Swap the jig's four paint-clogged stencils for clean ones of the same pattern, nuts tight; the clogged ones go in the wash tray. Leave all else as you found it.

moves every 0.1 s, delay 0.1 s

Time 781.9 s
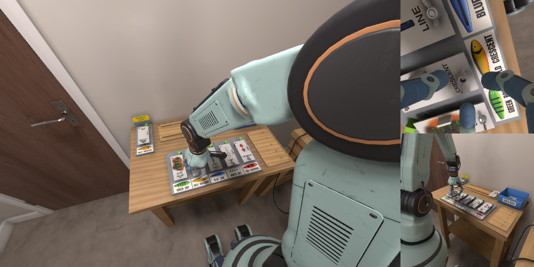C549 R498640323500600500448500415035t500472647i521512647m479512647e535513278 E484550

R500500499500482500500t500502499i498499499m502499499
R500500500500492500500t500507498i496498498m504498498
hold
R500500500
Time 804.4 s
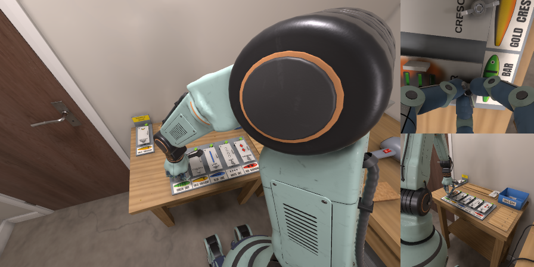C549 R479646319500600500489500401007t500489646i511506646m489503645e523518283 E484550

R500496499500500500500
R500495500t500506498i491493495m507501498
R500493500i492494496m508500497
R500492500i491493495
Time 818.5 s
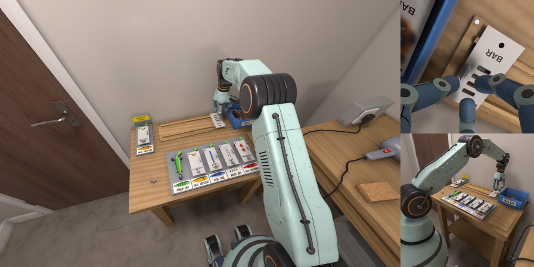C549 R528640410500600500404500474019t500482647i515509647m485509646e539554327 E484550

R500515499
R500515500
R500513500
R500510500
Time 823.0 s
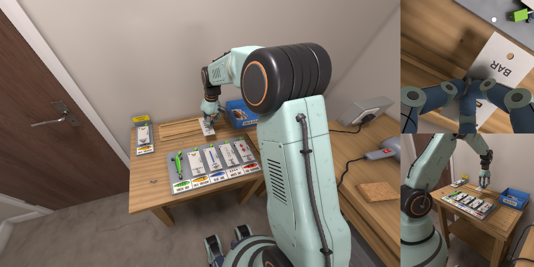C549 R510634381501600500404501473001t500489646i506504645m494504646e533532308 E484550

R468500450
R468499450499499499500
R467499449
R468500450
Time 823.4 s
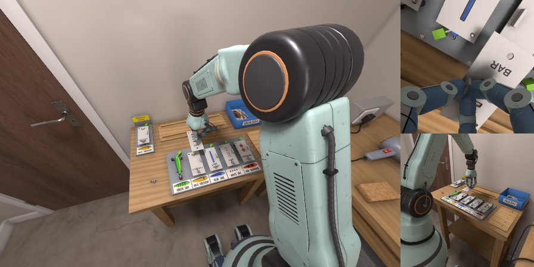C549 R496634359503600500404503473001t500489646i506504645m494504646e529523295 E484550

R470501453499500499500
R473503458i490490492m510488491
R480511469
R488518482
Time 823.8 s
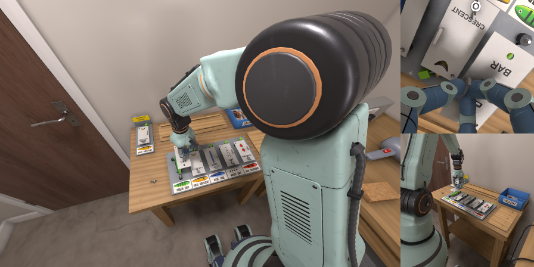C549 R483635338504600500404504472001t500489646i506504645m494504646e526519287 E484550

R495518492
R498514498
R500508500
Rt500514492i491490493
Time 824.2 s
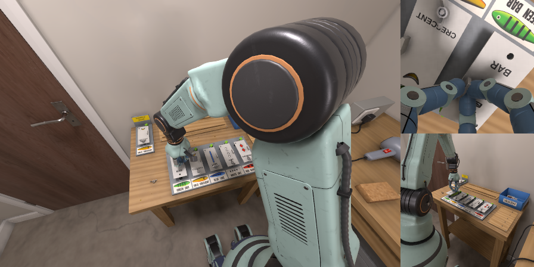C549 R480642333504600500404504473001t500489646i506504645m494504646e522521288 E484550

hold
hold
R500500499
R500501499501500499500
Rm509487492
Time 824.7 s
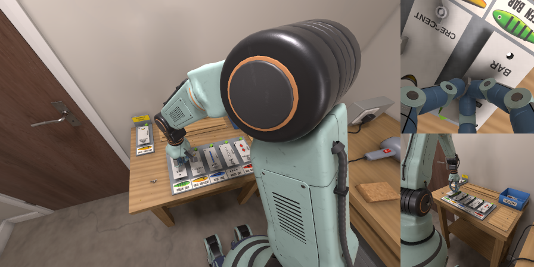C549 R480642333504600499404504472001t500489646i506504645m494503646e522521288 E484550

R500502500
R500503500
R500504500
R500504500
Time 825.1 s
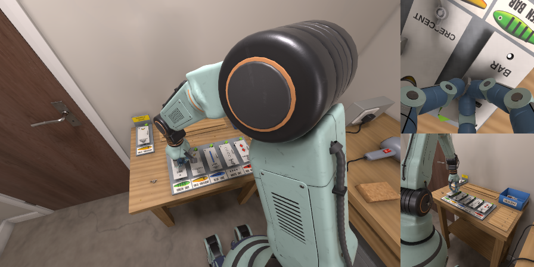C549 R480643333505600500404505472001t500489646i506504645m494503646e522521288 E484550

R500504500i492490494
R500503500
R500503500
R500503500
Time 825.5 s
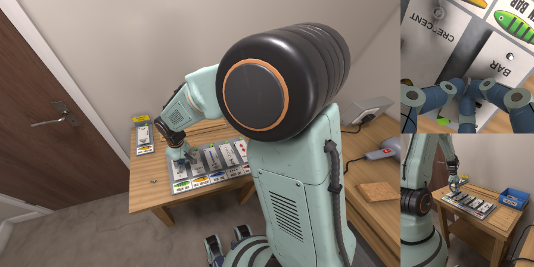C549 R480645333505600500404505472001t500489646i506503645m494503646e521522289 E484550

R500503500
hold
hold
hold
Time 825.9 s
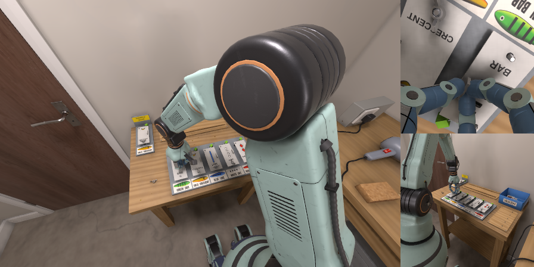C549 R480646333505600500404505472001t500489646i506503645m494503646e521523289 E484550

Rt500508496i496495497m505494496
Rt500499500i499500500m501500500
R500499500t500498500i502501500m498501500
Rt500496500i504502500m496502500
R500499500t500490500i510505500m488506500
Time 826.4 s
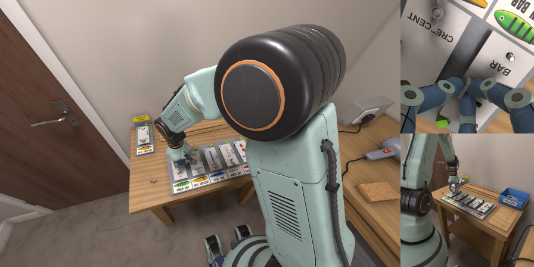C549 R480646333505600500404505472004t500486647i507505646m493505646e521522289 E484550

R501498500t500485500i516509501m482509500
R501494500t500490500i513507501m487508501
R500490500500500501500t500496500i508505501m493504501
R500487500500500503500
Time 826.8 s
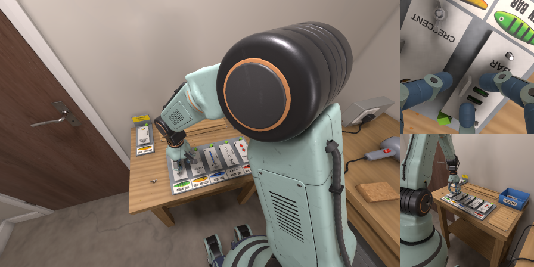C549 R480644333505600500404505472034t500473647i521512646m478512646e521522289 E484550

R500486500500500503500
R500488501500499503500
R500492500
R500496500500500501500
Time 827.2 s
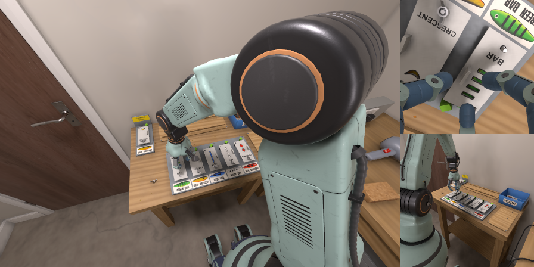C549 R480639333500600500404500472035t500474647i522513647m478513647e525519286 E484550

R500499500
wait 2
Rt500497501i502501501m498502501
Rt500484504i514508504m486508504
Rt500464504i531518504m469518504
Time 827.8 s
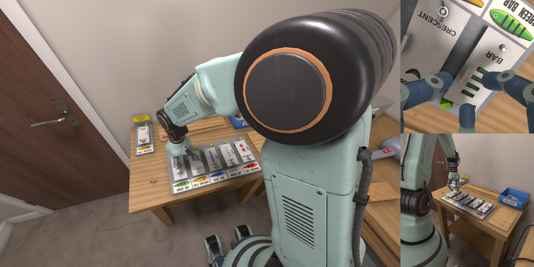C549 R480638333500600500404500472036t500474647i523513647m477513647e525519285 E484550

Rt500455501i542524500m458524500
Rt500461496i537521496m463521496
Rt500476495
Rt500487496
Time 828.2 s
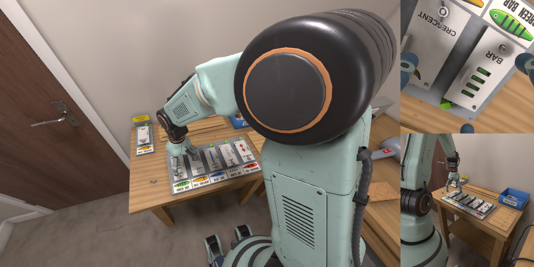C549 R480638333500600500404500472124t500430650i561535650m439535650e525519285 E484550

hold
hold
R498500499500504500500t500505501i496498500m503498500
R495500497500508500500t500516500i490494500m510494499
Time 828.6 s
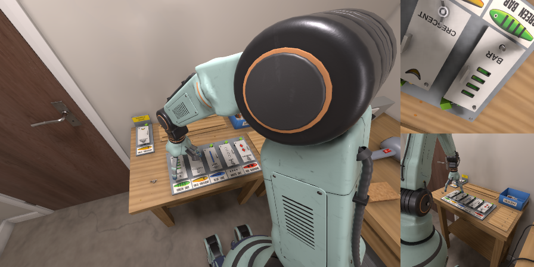C549 R480638333500600500404500472142t500417646i570541647m429541647e525519285 E484550

R491500496500515500500t500513500i490494500
R489500494500521500500t500510499i491495499m509495499
R486501493500524500500t500505500i491495500m510495500
R484501491500525500500t500505500i490494500m511494500
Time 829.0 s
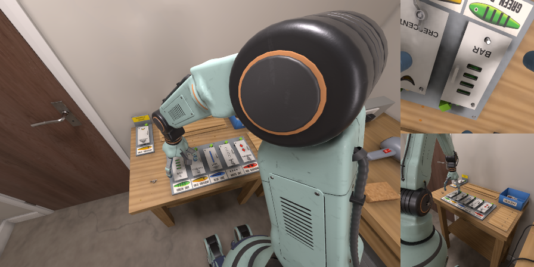C549 R477638331500600500400500493122t500431647i560534647m440534646e524519285 E484550

R481501490499526501500t500505500i489494500m511494500
R478501488499527501500t500506500i490494500m510494500
R475500487500526500500t500507500i490494500m511494500
R474500486500526500500t500508500i490494499m511494499
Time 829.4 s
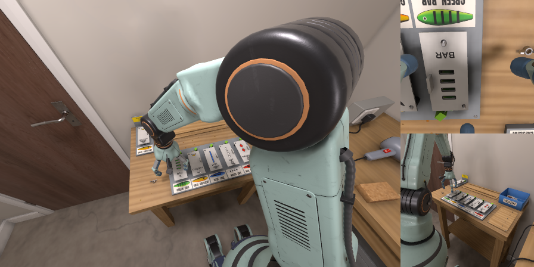C549 R469639327500600500405500532099t500438647i548528647m452528646e520520285 E484550

R474502486500527500500t500509500i490494496m510494496
R475503487500527500500t500509500i490494492m510494491
R478504488500526501500t500509500i488493487m512493487
R481507490500526501500t500509499i489494490m510494490
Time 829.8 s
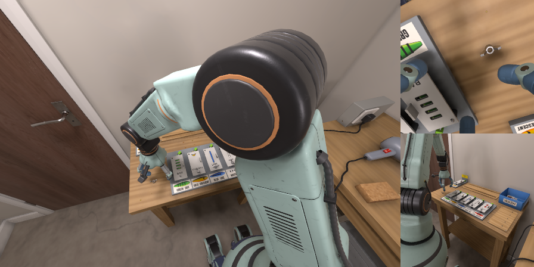C549 R457639321501600500425500566073t500448647i536520643m465520643e514523284 E484550

R485510492500526501500t500512492i490495493m510494494
R489513494500525500500t500512489i492495497m508495498
R494514497500521500500t500512487i495497499m505497499
R498514499500516501500t500511492i496498500m503498500
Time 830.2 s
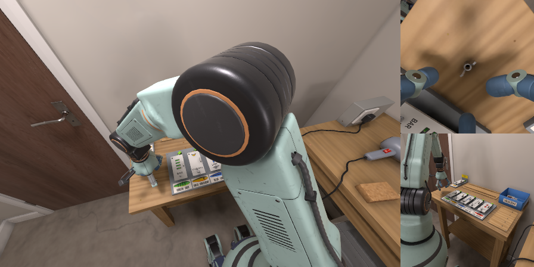C549 R451643317500600500456500590045t500462641i524514633m477513633e509526284 E484550

R500511500500509501500t500509496
R500509500500503500500t500507499
R500507500t500505500
R500505500t500494502i498498499m503499499
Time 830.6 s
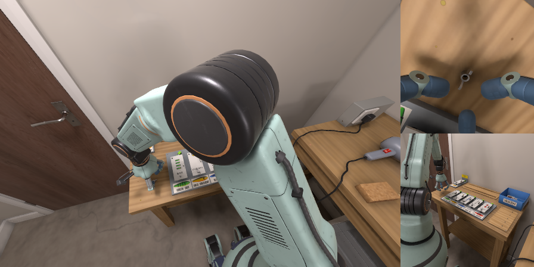C549 R450648317500600500470500595032t500474633i520512633m480511633e506528286 E484550

Rt500502500i500499500m501500500
hold
Ri501501500m499500500
R500500500
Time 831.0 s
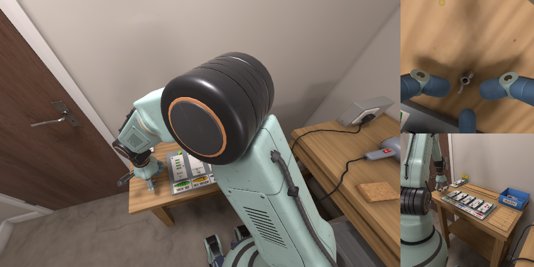C549 R450650317500600500470500595030t500475633i519511632m481511633e506528286 E484550

R500501500
R500506499500502500500
R499511498500503500500
R499514498
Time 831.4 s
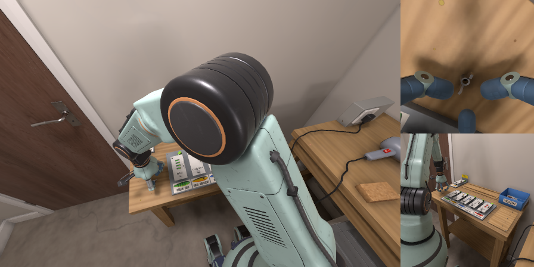C549 R450651317500600500471500596030t500477633i520512632m480511633e505529286 E484550

R500515499500501500500
R500513500
R500510500
R500506500
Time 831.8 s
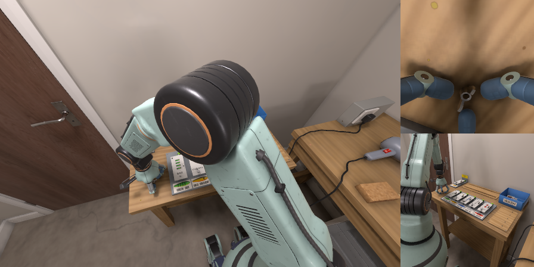C549 R450657316500600500473500596030t500477633i520512632m480511633e503532288 E484550

hold
hold
Rt500504500i496498500m504498500
hold
hold
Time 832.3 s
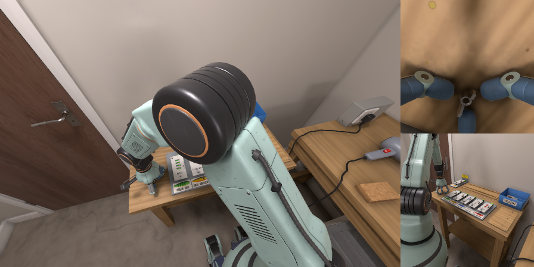C549 R450658316500600500473500596029t500477632i519511632m481511632e502532288 E484550

Rt500503501i496498501m504498501
Rt500503501i497498501
Ri497498501m504498501
Rt500504500i496497500m504498500
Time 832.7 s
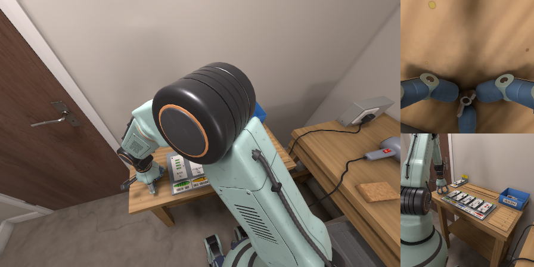C549 R450658316500600500473500596018t500482632i515509632m486508632e502532288 E484550

Rt500504500i496497500m504498500
Rt500504500i496497500m504498500
Rt500499500i496498500m502499500
Rt500500499i499499499m501499499
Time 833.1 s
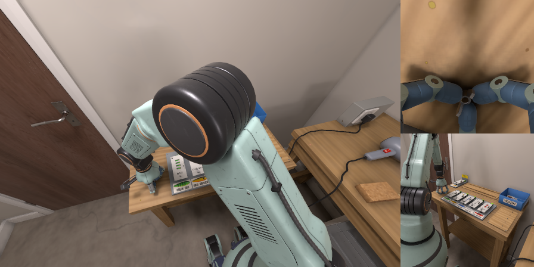C549 R450658316500600500473500596010t500486632i511506632m489507632e502532288 E484550

Rt500502499i498498498m502498498
R500500500t500503499i499499498
R500495500i498499499m502498499
R500490500
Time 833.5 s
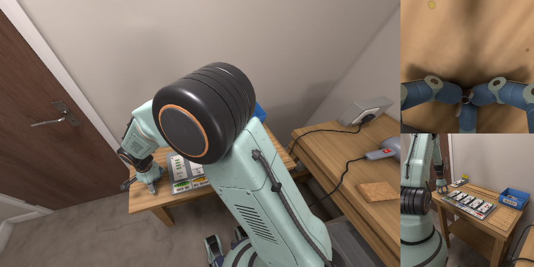C549 R450658316500600500473500596009t500486632i510506632m490506632e502532288 E484550

R500486500
R500486500
R500488500
R500492500
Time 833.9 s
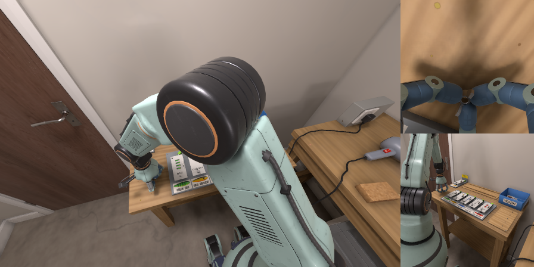C549 R450653316500600500473499596008t500486632i509506632m490506632e504530287 E484550

hold
Rt500503498i499497499m502497498
hold
hold
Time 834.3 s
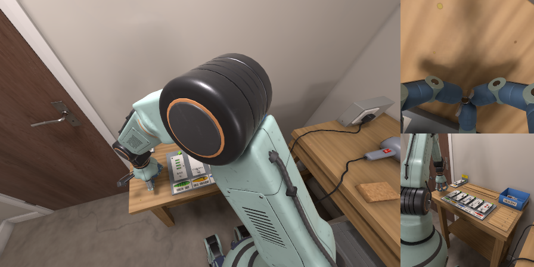C549 R450651316500600500473500596008t500486632i509506632m490506632e505529286 E484550

R500493500
R502486500
R510479501
R520478502499499499500
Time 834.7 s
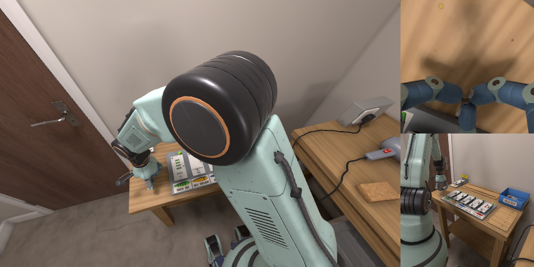C549 R450648316500600501473499596008t500486632i510505632m491506632e507527285 E484550

R534484504499497499500
R545492505499497498500
R547498505499497498500
R542502504499497498500
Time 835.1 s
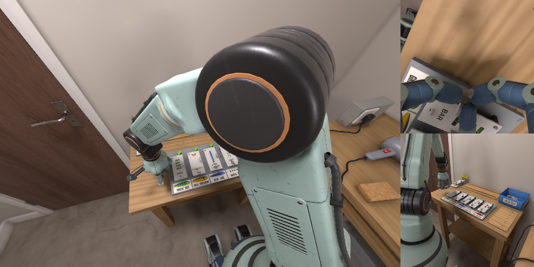C549 R464641318501600499470501595008t500486632i510505632m491506632e517521283 E484550

R532507503500497498500
R521511503500498498500
R511512502
R504511500
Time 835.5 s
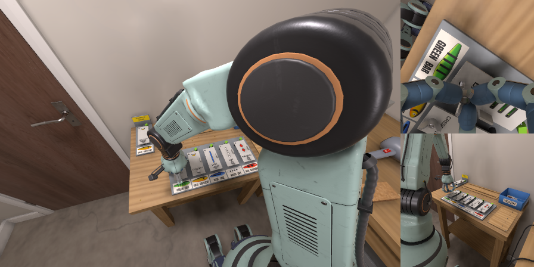C549 R478643319503600499466502594008t500486632i510505632m491506632e523518283 E484550

R500506500500499500500
hold
R500500500500500500500
hold
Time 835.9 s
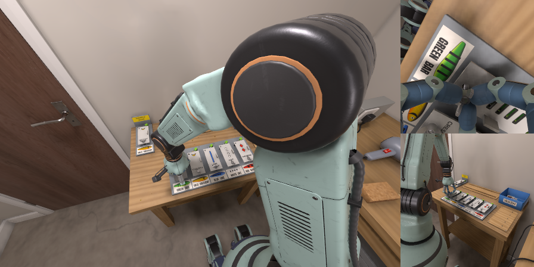C549 R479646320503600499466502594008t500486632i510505632m491506632e522519284 E484550

hold
R500501500
R500503500
R500504500
R500504500500502500500
R500503500500508500500
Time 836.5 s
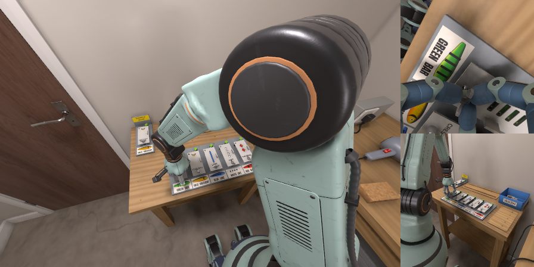C549 R479647319504600499466503594008t500486632i510505632m491506632e521520284 E484550

R500503500500515500500
R500503501500518500500
R500502501500518500500
R501501500500518500500
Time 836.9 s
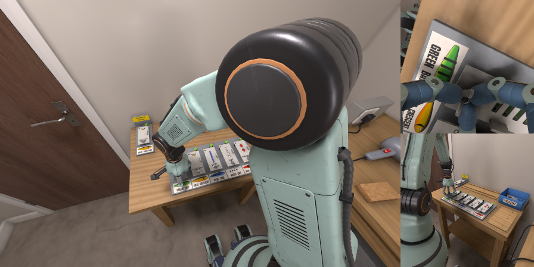C549 R479649320503600498484503599008t500486632i510505632m491506632e521520285 E484550

R501501500500519501500
R500500500500518500500
R500500500500518500500i499499499m500496499
R500500500500518500500m500497500
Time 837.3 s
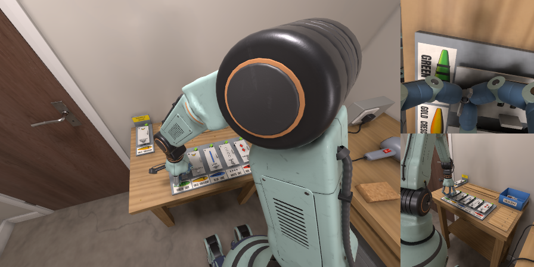C549 R479649320502600497512503599008t500486632i510505632m491506632e521521286 E484550

R501500500500517500500
R501500500500511500500i500499500
hold
hold
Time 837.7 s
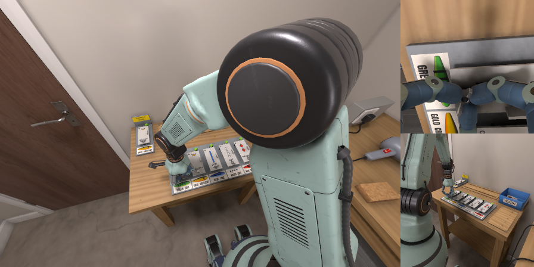C549 R479649320501600497534503594008t500486632i510505632m491506632e521520286 E484550

R500500500t500502499m500498499
R500498500t500501500i499500500m500499500
R500492500501500500500t500499500i501501500m499501500
R500485500t500497500i503502500m497502500
R500481499502500501500t500494500i505503500m495503500
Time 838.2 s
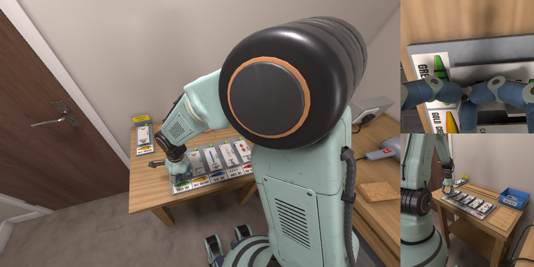C549 R479648320501600497534502594009t500485633i510505632m491507633e522520285 E484550

R500479500t500489500i511507500m487506500
R500483500501500501500m489505500
R500489500501500501500
R500495500
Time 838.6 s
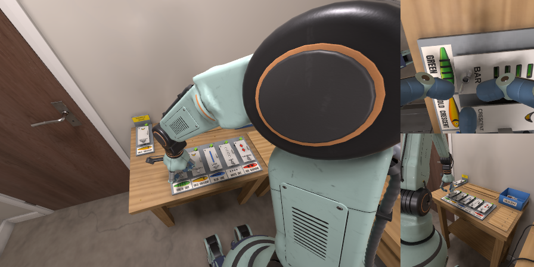C549 R479640320500600499534501594029t500476632i519510632m481511632e526516280 E484550

hold
R500500500
hold
Rt500500501i501501501
Rt500494506i506504506m494503506
Rt500481512i521513514m479512514
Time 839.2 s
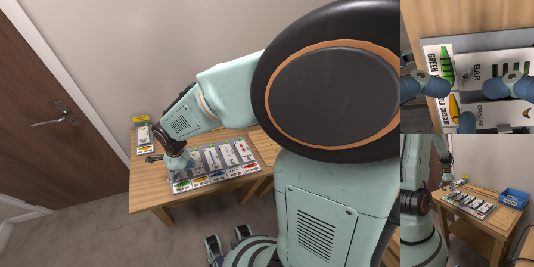C549 R479638320500600500534500594036t500474633i522513633m478513632e527515279 E484550

Rt500460515i533519515m467519515
Rt500453509i539522509m461522509
Rt500464502i528516502m472516502
Rt500480498i519511498m481511498
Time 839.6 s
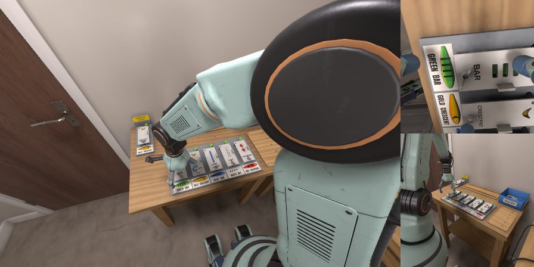C549 R479638320500600500534500594119t500430649i558533649m442533649e527516279 E484550

hold
hold
R500500500500495500500t500505500i495497500m505497500
R500500499500488500500t500513500i490494500m510494500
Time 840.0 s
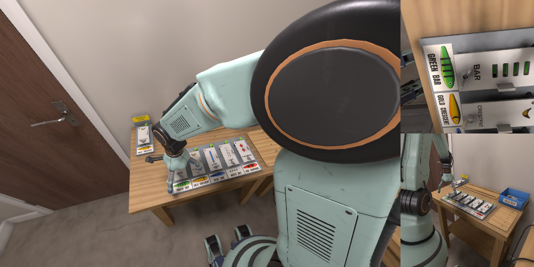C549 R479638320500600500533500594142t500418647i571541647m430541647e527516279 E484550

R500501499500477500500m510494500
R500501499500466500500t500510499i491495499m509495499
R500501499500459500500t500506499i491495499m509495499
R500501499501455500500t500505500i491495500m510495500
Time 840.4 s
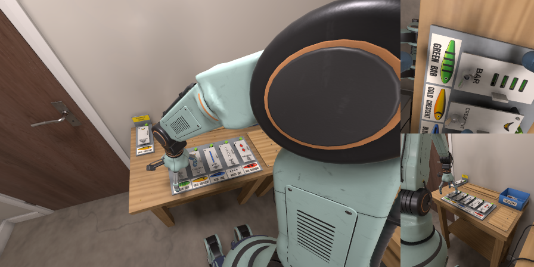C549 R479639319500600500493500600119t500432647i558534647m442533647e527516279 E484550

R499501499501454500500t500505500i490494500m510494500
R499501498500453500500t500507500i489494500m511494500
R500501498500452500500t500508500i490494500m510494500
R500502499500453500500t500508500i490494500m510494500
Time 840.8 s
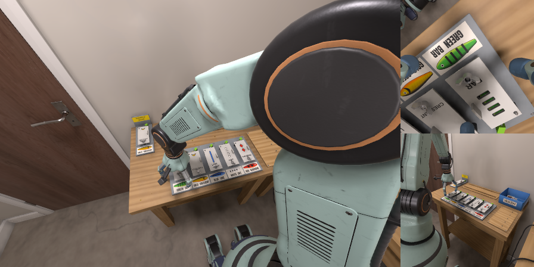C549 R479639319500600500431500572095t500439647i547527647m454527647e527516279 E484550

R499501499500454500500t500508500i490494500m510494500
R499501499500453500500t500508500i490494500m510494500
R500501499500453500500t500509500i489494500m510494500
R500501499500453500500t500511500i489494500m510494500
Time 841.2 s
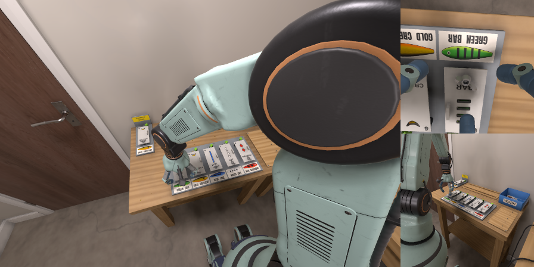C549 R479640318499600500401499510072t500449647i535520647m465520647e527516279 E484550

R500501499500453500500t500512500i489494500m511494500
R500501499501453500500t500512500i489494500m511494500
R500501499501453500500t500512500i495497500m505497500
R499500499500454500500t500512500i495497500m505497500
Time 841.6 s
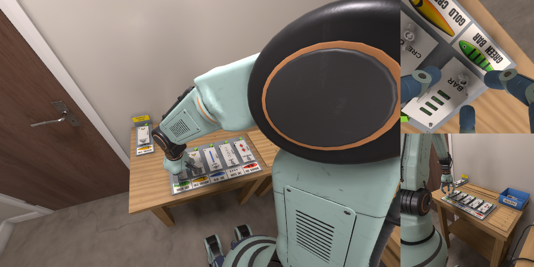C549 R479640318499600500418500443044t500463647i523513647m477513647e527516279 E484550

R500500499500457499500t500512500
R500501499500462500500t500502499i494497498m506497498
R500501499500472500500t500504500i499499500m501499500
R500500500500483500500t500503499i497498499m503498499
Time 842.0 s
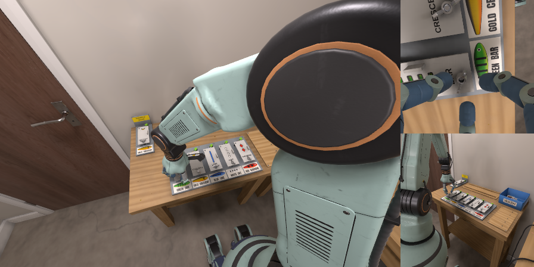C549 R479640317500600500465500406030t500473646i519511646m482511646e526516279 E484550

R500500500500492500500t500506499i496497499m504498499
R500500500t500501500i499500500m501500500
Rt500500501i502502501m497502501
R500500500500500500500m496502501
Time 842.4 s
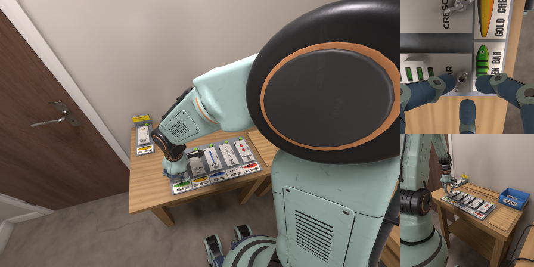C549 R479640317500600500475500403024t500477646i516509646m484510646e526516279 E484550

hold
R500501500
R500506500i501500500
R500511500
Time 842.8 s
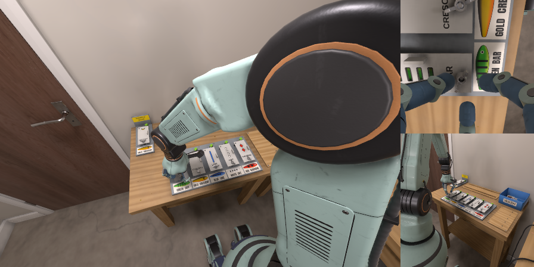C549 R479641317500600500475500403029t500477647i519512647m480511647e526516279 E484550

R500511500
R501508500
R505504497
R509501493
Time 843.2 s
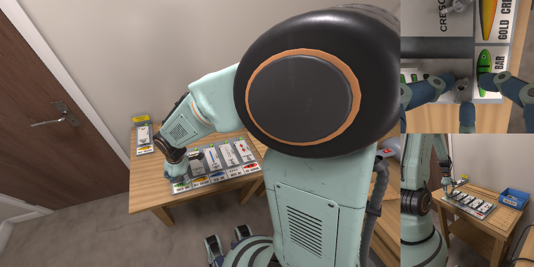C549 R479645317500600500475500403030t500477647i520511647m480511647e524517281 E484550

R507499489
R504499487
R498500487
R494500488t500503499
